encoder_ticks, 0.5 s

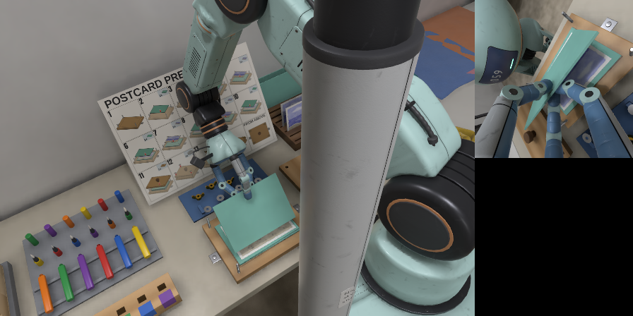R joints -19 48 101 8 72 8, 298 150 900, -71 -8 -70, 70 7 -71, 0, tips 0 -10 146, 5 4 146, -6 4 146. Torso joints 319. Base. Camera -150 318 1559, 63 -22 -75, -42 -90 -8
1829,2596,3192,2143,2866,2137,0,0,-10,146,5,4,146,-6,4,146,319,0,0,2048

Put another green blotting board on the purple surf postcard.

1828,2593,3222,2151,2833,2117,0,0,0,141,-8,-4,138,6,-4,138,319,0,0,2048
